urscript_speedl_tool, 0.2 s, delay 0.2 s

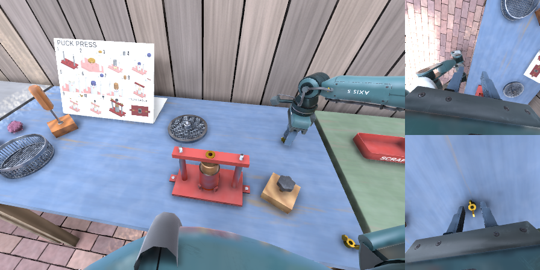R 311 451 439, 0 100 0, 28 0 96, 36. L -359 171 168, 1 100 -1, 16 1 99, 40. Base. Camera 1328, 0 71 71, 100 0 0

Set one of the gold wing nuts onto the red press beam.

speedl(in_tool([0.002, -0.002, 0.005, 0.00, 0.00, 0.00]), a=5) # right
rq_move(172) # right
speedl(in_tool([0.000, 0.000, 0.000, 0.00, 0.00, 0.00]), a=5) # left
rq_move(162) # left
set_base([0.000, 0.000, 0.00])
